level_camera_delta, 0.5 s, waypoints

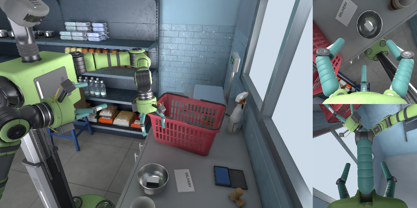R -199 292 534, 56 18 81, -83 5 56, 102. L -24 509 668, 12 96 -25, -38 -19 -90, 102. Camera 770, 0 49 87, 100 0 0

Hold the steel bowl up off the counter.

R513579515455483500433 L500500500500500500452
